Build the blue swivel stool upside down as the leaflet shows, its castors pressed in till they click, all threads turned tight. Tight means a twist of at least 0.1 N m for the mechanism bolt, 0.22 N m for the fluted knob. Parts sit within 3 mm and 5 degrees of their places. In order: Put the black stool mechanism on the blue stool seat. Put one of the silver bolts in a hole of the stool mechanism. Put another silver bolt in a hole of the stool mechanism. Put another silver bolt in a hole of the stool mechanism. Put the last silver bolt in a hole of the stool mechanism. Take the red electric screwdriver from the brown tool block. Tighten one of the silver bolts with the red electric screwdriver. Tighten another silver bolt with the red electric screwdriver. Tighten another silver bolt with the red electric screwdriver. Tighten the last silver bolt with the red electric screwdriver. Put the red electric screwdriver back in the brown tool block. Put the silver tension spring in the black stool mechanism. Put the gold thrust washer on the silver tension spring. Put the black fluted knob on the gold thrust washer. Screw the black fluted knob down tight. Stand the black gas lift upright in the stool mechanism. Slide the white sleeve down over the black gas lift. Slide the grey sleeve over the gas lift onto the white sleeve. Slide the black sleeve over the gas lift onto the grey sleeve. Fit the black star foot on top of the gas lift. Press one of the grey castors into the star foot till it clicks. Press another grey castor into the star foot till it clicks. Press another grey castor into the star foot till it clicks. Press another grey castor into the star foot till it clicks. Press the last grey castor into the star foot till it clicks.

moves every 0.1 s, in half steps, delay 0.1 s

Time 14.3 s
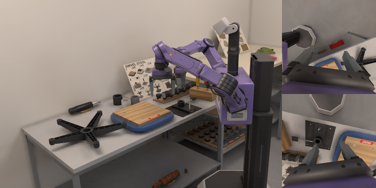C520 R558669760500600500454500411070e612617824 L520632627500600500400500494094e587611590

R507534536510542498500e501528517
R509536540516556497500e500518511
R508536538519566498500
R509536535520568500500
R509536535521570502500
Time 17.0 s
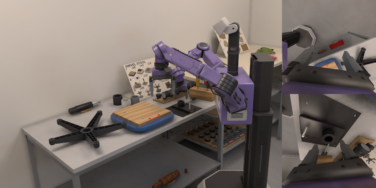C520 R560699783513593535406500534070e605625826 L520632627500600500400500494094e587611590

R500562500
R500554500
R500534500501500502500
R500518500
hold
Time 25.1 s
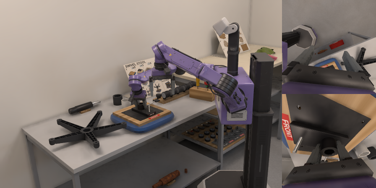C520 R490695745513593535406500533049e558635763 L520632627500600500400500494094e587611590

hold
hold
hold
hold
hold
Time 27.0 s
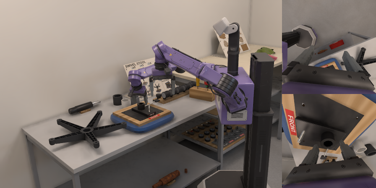C520 R490687745512593534406500533068e559631762 L520632627500600500400500494094e587611590

R482482611499504503500
R484496630497506503500
R489506637496508506500
R496510638494510507500
R502514637494512507500
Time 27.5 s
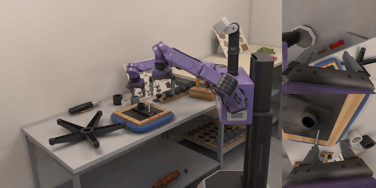C520 R487682767512594533407499536068e561629773 L520632627500600500400500494094e587611590

R509518636494512507500
R517522635494512505500
R521524629494512505500
R522520608494510505500
R519516581495508504500
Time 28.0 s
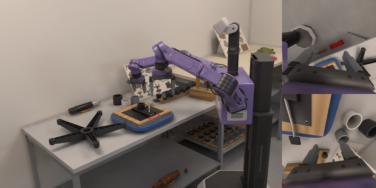C520 R488686793510596528410497543068e566629793 L520632627500600500400500494094e587611590

R512508547
R507504521
hold
hold
hold
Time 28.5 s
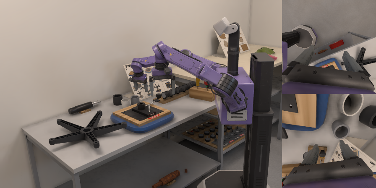C520 R491688807509597525412496547068e570630800 L520632627500600500400500494094e587611590

R500498500
R500490500e500490500 L500490500e500490500
R500474500e500474500 L500474500e500476500
R500454500e500456500 L500454500e501456502
R500440500e502444499 L503440501e502444504
R500434500e502440499 L502434499e502438505
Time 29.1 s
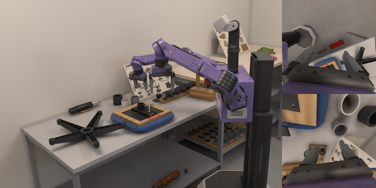C520 R491683807509596525412496547068e570626800 L520627627500600500400500494094e587608590

R500436500e502442499 L502438499e502440504
R500442500e500444500 L500442500e501444502
R500450500e501446502 L500450500e499450498
R500464500e500454504 L500462500e499458492
Re499474503
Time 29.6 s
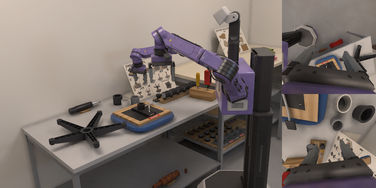C520 R491671807509596525412496547068e570614799 L520616628500600500400500494094e588595591

hold
hold
R500498500
hold
hold
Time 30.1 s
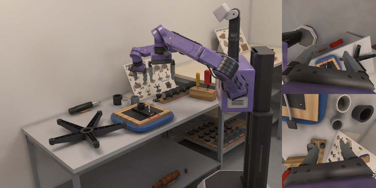C520 R491669807509596525412496547068e570611800 L520613627500600500400500494094e587592590

R517504512500502500460
R532512527499504503500
R557522549500510504500
R578530566498518505500
R592534577497530508500
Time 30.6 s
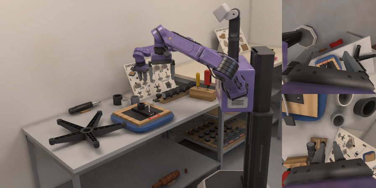C520 R496671810508597524413495549028e574610806 L520613627500600500400500494094e587592590

R597538579494542511500
R597538579495548513500
R597538579493550514500
R598538581494552511500
R598538581494552511500
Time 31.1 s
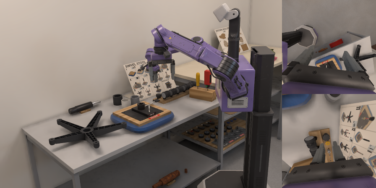C520 R518679829506598518434490575028e595613825 L520613627500600500400500494094e587592590

R598540581493552510500
R597540579493552510500
R597542579493552510500
R597542579493552510500
R595542580493552508500
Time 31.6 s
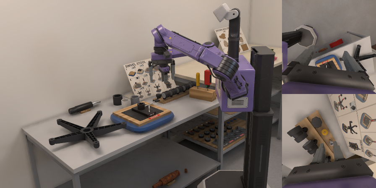C520 R538688846503599511468490594028e618625835 L520613627500600500400500494094e587592590

R595542580494552505500
R595542580494552505500
R598544581494552505500
R598544581493552503500
R598546581493550503500
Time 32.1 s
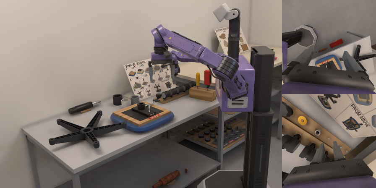C520 R558697863501600505506495600028e637645836 L520613627500600500400500494094e587592590

R596548582495544502500
R592550577495534502500
R575546565497522499500
R554538548499512498500
R529524526
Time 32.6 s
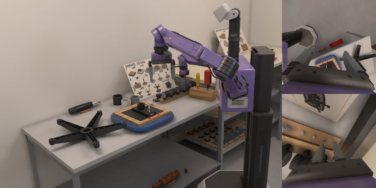C520 R577707878499600500533501595028e647656832 L520613628500600500400500494094e587592590

R514512511
hold
R501500502500500500500
hold
hold
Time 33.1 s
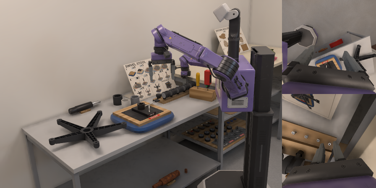C520 R580710881500600500534500594028e647657831 L520613627500600500400500494094e587592590

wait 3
R500506500
R500514500
R502522499
R503524501
R501518502
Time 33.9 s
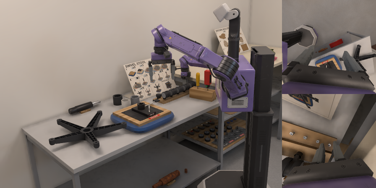C520 R580712881500600500534500594028e647657831 L520613627500600500400500494094e587592590

hold
hold
hold
R502500499500500500472
hold
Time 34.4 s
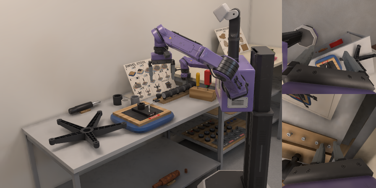C520 R580714881500600500534500594025e647658831 L520613627500600500400500494094e587592590

hold
R500500500
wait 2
R500480500
R498456496
R492422486
R485400472502498499500
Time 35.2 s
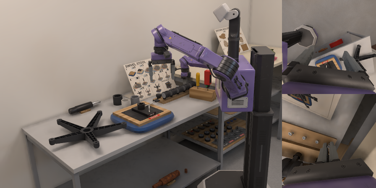C520 R580711881500600500534500594009e648657831 L520613628500600500400500494094e587592590

R473390451502496499500
R465394432500494500500
R455406415497492499500
R448418405497492499500
R444430396499490498500
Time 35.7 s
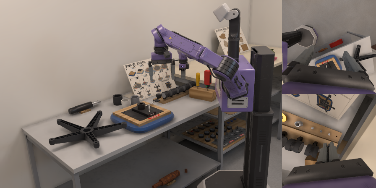C520 R575692872499600501532499595009e648651832 L520613627500600500400500494094e587592590

R442438390500490500500
R440446387498488501500
R439452385498488501500
R439458383497488499500
R438462381498488501500
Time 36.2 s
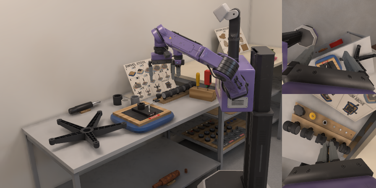C520 R562677848500600501524499597009e642646835 L520613627500600500400500494094e587592590

R437466379498488501500
R437470379498488501500
R437474379498490501500
R436478377498490501500
R434482378498490501500
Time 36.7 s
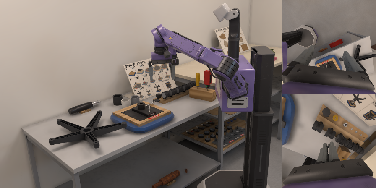C520 R549670823500600501515499599009e629634837 L520613627500600500400500494094e587592590

R434484378498488501500
R434488378498488501500
R435490376498488501500
R435494376498490501500
R433496376498490501500
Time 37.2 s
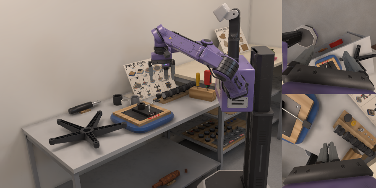C520 R535667797501600501507499600009e611618833 L520613627500600500400500494094e587592590

R433500376498488501500
R433502376499488503500
R433506376499488503500
R433510376497490503500
R433516376498488501500e407502419
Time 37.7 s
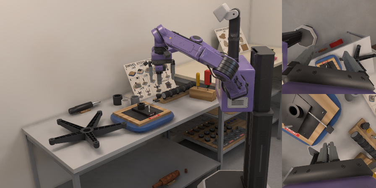C520 R523666774501600501499499600009e589610820 L520613627500600500400500494094e587592590

R434520378498488501500e412506412
R434526378498488501500e416514406
R435530380499490503500
R436538382499490503500
R438546386499490503500
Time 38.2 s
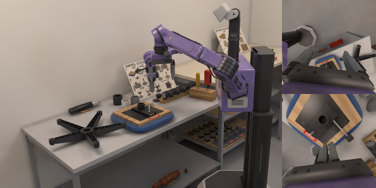C520 R509670748501600500490500600009e570611801 L520613627500600500400500494094e587592590

R439558389499490503500
R442570397499492503500
R448586409499494503500
R458596427499496503500
R472592451499496503500
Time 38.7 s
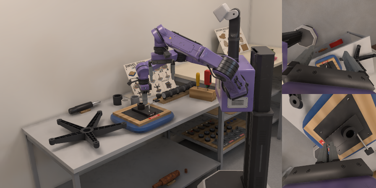C520 R496683722501600500483500599009e559620777 L520613627500600500400500494094e587592590

R483576472
R491548491
R497524497
hold
hold
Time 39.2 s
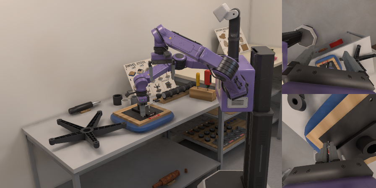C520 R492698716500600500482500598009e556629769 L520613627500600500400500494094e587592590

hold
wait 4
R496502500
R494504501
R494508501
R497512499
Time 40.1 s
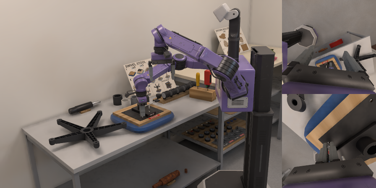C520 R492698716500600500481500598009e556629768 L520613627500600500400500494094e587592590

R497514499
R500514500
R500514500
R500518500
hold
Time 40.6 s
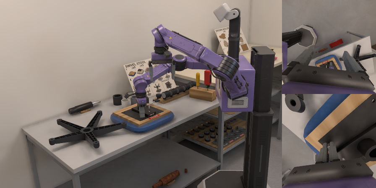C520 R491700716500600500482500598009e556630768 L520613627500600500400500494094e587592590

hold
hold
R501510502
R501504502
R501496502
R500488500
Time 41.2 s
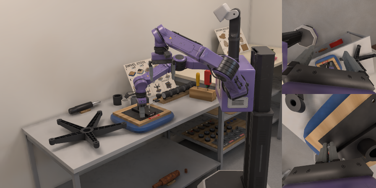C520 R491700716500600500481500598009e556630768 L520613627500600500400500494094e587592590

R500486500
hold
hold
hold
hold
hold
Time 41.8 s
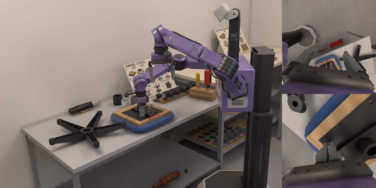C520 R491698716500600500482500598009e556629768 L520613627500600500400500494094e587592590

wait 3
R501500502
R503502501
R503508501
R501514502
R500520500
R500520500
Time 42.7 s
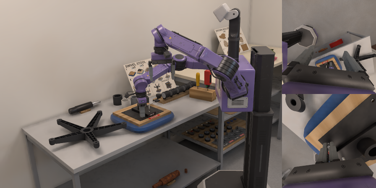C520 R491700716500600500481500598009e556630768 L520613627500600500400500494094e587592590

R500514500
hold
hold
hold
R500500500498500501517
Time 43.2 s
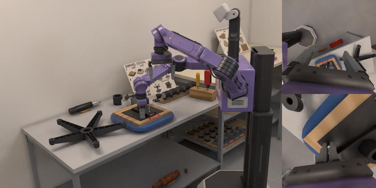C520 R491702716500600500482500598009e556631768 L520613627500600500400500494094e587592590

hold
hold
hold
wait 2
R500478500
R502454504
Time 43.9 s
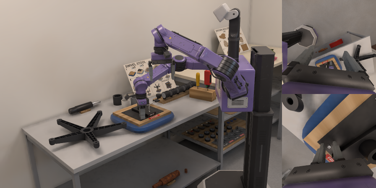C520 R491702716500600499482501598026e556631768 L520613627500600500400500494094e587592590

R509418516
R517398534502502499500
R530392557502504499500
R540400579500506500500
R550416596499508498500
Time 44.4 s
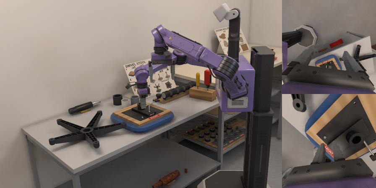C520 R494684722499600500483500599026e558622775 L520613627500600500400500494094e587592590

R557430606499510498500
R560446613501512497500
R561456617501512497500
R563464621501512497500
R564470623501512497500
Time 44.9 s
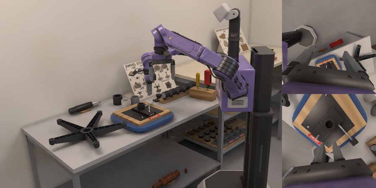C520 R506671745499600499490501600026e568612798 L520613627500600500400500494094e587592590

R565478624501512497500
R565484624502512499500
R566488626502514499500
R566492626501514497500
R566496626501512497500
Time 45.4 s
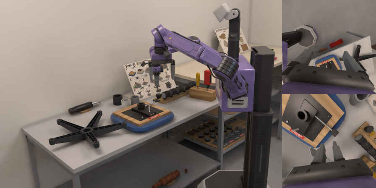C520 R518666768499600500498500600026e586610818 L520613627500600500400500494094e587592590

R565500624501512497500
R565504624501512497500
R565508624501512497500
R566512626501512497500
R564516627502512499500
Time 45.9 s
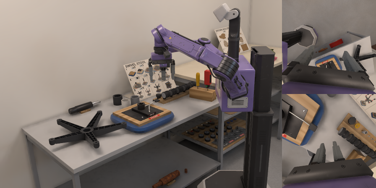C520 R532666795500600499507501600026e607617831 L520613627500600500400500494094e587592590

R563518625502512499500
R565522624502512499500
R564526623501512497500
R564530623501512497500
R564536623501514497500
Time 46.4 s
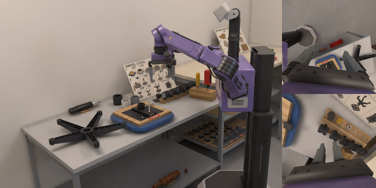C520 R545670821499600499516501599026e626631837 L520613627500600500400500494094e587592590

R564540623502514499500
R563544621502514499500
R562550619501512497500
R559556616503512497500
R558564614503512497500
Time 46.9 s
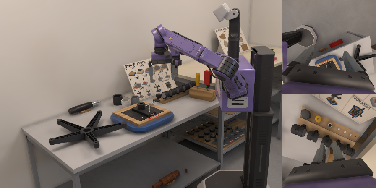C520 R558678846499600499525501597026e638645835 L520613628500600500400500494094e587592590

R556574609504510498500
R554586601502510499500
R548600586
R539608572502506499500e512522492
R526598548
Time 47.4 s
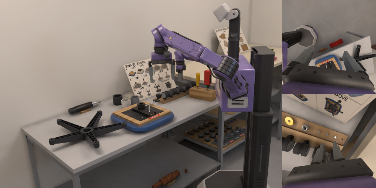C520 R570696869500600500533500595026e644652833 L520613628500600500400500494094e587592590

R515580528
R508550512
R502526505
hold
hold
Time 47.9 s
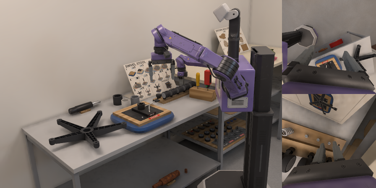C520 R572709874500600500534500594026e645655832 L520613627500600500400500494094e587592590

hold
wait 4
R502510499
R501518497
R501526497498500501500
R499526498
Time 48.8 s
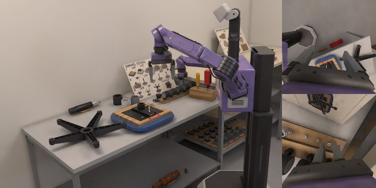C520 R572710875500600501534499594026e645655832 L520613627500600500400500494094e587592590

R500520500
R500512500
hold
hold
hold
R500500500500500500474
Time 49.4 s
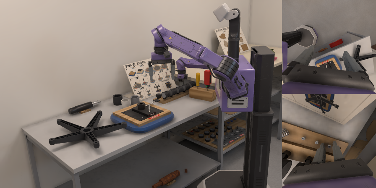C520 R572714874500600500534500594026e645656832 L520613627500600500400500494094e587592590

hold
hold
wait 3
R500480500
R499456498
R493424484
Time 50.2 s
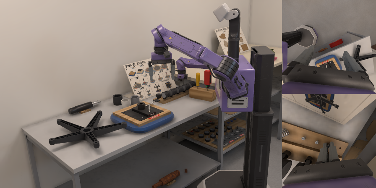C520 R572714874500600500534500594009e645656832 L520613628500600500400500494094e587592590

R485406461500498500500
R472404434500494500500
R463414409499490498500
R458432392499488498500
R454448383499486498500
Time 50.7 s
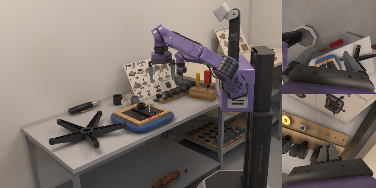C520 R569696865499600500531500595009e646652833 L520613627500600500400500494094e587592590

R451462377498486501500
R449470372498484501500
R448478370498484501500
R448484370497484499500
R448488370497484499500
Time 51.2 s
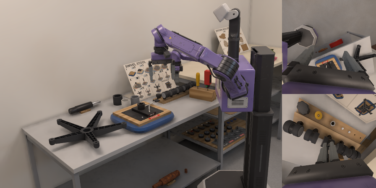C520 R558687840500600501521499598009e641648835 L520613628500600500400500494094e587592590

R448492370498484501500
R448496370498484501500
R448498370498484501500
R448500370498484501500
R448504370498484501500
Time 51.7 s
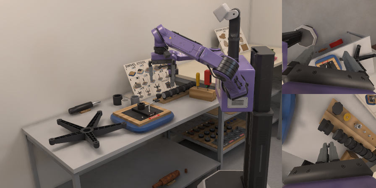C520 R548686815501600501510499599009e627633837 L520613628500600500400500494094e587592590

R448508370496484502500
R448510370496484502500
R448510370496484502500
R447512368498484501500
R447516368498484501500
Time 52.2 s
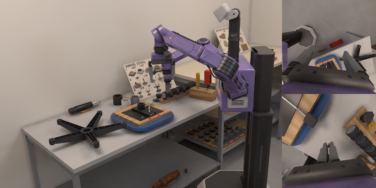C520 R537687788500600501498499600009e605616830 L520613627500600500400500494094e587592590

R447518368498486501500
R448522370496486502500
R449524372496486502500
R450528374498488501500
R449532378499490503500
